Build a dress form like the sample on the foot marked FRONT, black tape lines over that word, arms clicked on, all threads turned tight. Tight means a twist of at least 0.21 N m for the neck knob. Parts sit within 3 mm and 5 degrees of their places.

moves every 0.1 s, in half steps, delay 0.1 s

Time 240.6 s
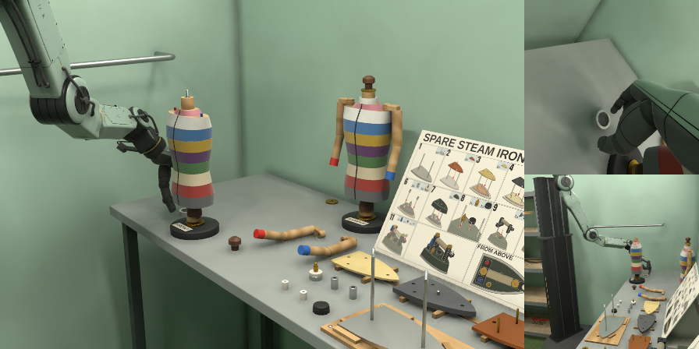C516 R445636681514598484576500565037t520517649i520595650m508552589r486548579e397550589

R506508516
R506512516
R504518509502500500500
R501518504
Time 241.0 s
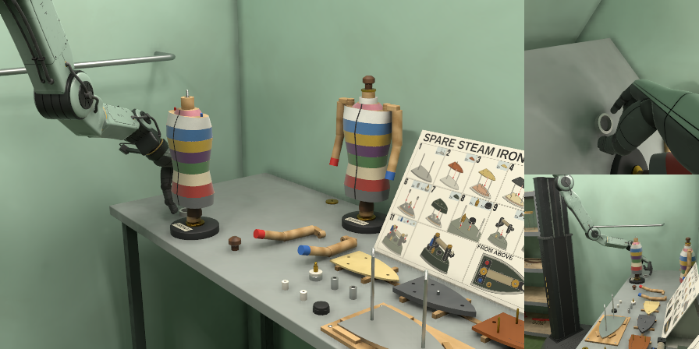C516 R446639684513598484576500565037t520517649i520595650m508552589r486548579e399547594

R500514500
hold
R500502500
Rt500502500i500498500
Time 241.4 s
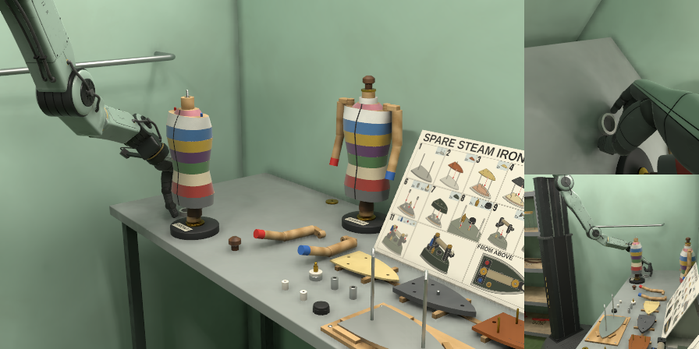C516 R446641684513598485576500565037t519517649i520595650m508552589r486548579e399547595

Rt500506500i500495500
hold
Ri500495500
Rt500504500i500494500
Rt500504500
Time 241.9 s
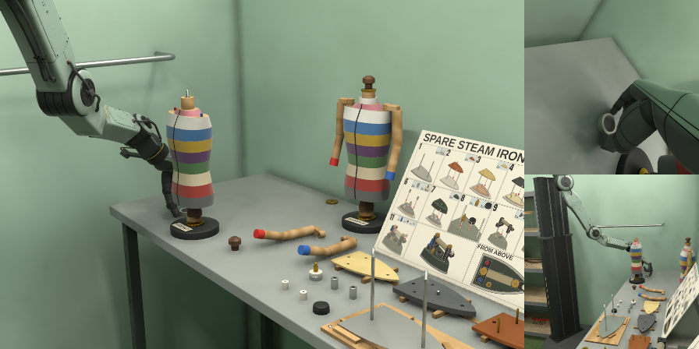C516 R446641684513598485576500565028t519523649i520589650m508552589r486548579e399547595

Rt500504500i500494500
Rt500504500i500494500
Rt500502499i500497499
Rt501506499i501494499m500500499r500500499
Rt501509498i501490498m500500496r500500496
Rt501510498
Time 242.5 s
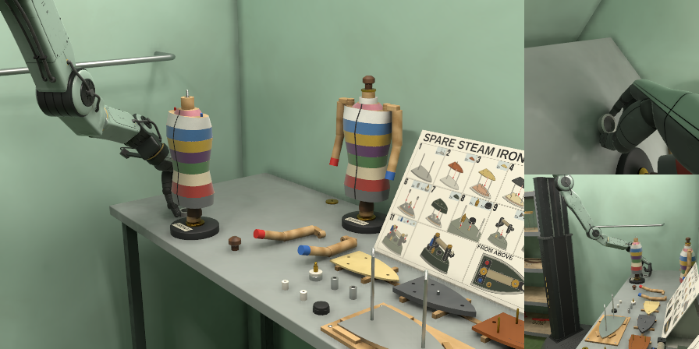C516 R446641684514598485576500565024t519525649i520585650m508552589r486548579e399547595

Rt501511498i502489498m500500496r500500496
Rm500500496r500500497
Rm500500496r500500497
Rm500500496r500501497
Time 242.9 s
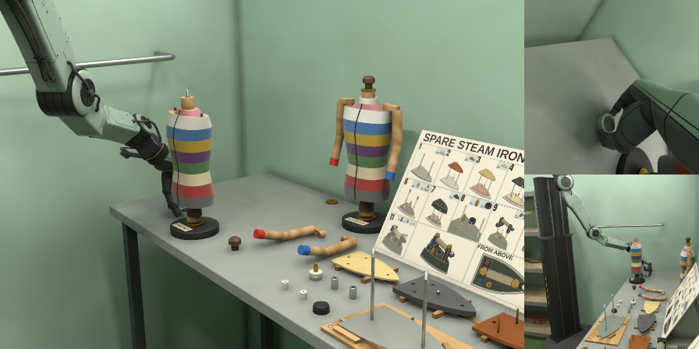C516 R446641684514598485576500565023t519526648i520585650m508552583r486548574e399547595

hold
R500496500i501489498m500500496r500501497
R500466500
R500434500500498500500t500508499i501491498m500501497r500501497
